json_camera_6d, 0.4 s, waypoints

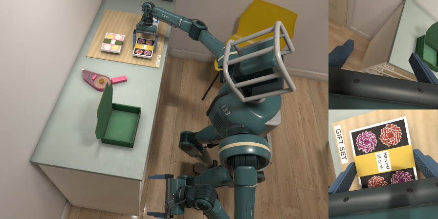R -114 -367 1508, -14 89 44, -99 -16 1, 110. L -43 302 917, -82 15 55, 1 -96 28, 110. Camera 1103, 9 -55 -83
{"right": {"position": [-0.114, -0.367, 1.508], "rotation": [-0.074, 0.432, -0.899, -0.987, -0.160, 0.005], "gripper": 0.110}, "left": {"position": [-0.043, 0.302, 0.917], "rotation": [-0.574, -0.237, -0.784, 0.013, -0.959, 0.281], "gripper": 0.110}}

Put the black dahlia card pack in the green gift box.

{"right": {"position": [-0.114, -0.367, 1.508], "rotation": [-0.075, 0.432, -0.899, -0.987, -0.159, 0.006], "gripper": 0.100}, "left": {"position": [-0.043, 0.302, 0.917], "rotation": [-0.574, -0.238, -0.784, 0.013, -0.959, 0.282], "gripper": 0.110}}
